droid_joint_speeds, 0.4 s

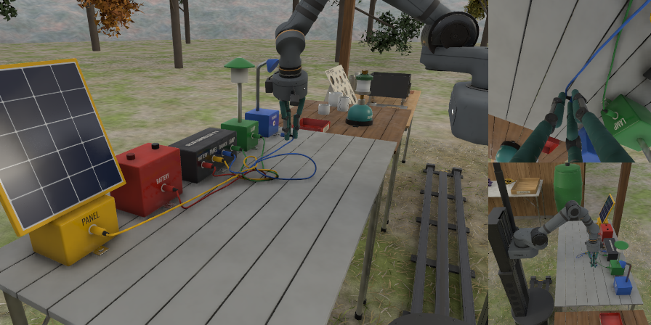R joints 35 -48 47 102 -37 40 44, 575 -80 870, 4 -25 -97, 34 91 -22, 16. Torso joints 791. Base. Camera 223 951 1195, 42 -83 -36, -89 -45 0

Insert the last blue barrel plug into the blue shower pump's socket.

[0.05, 0.18, 0.06, -0.12, -0.05, 0.12, 0.01, 1.00, 0.000, 0.000, 0.000, 0.000]
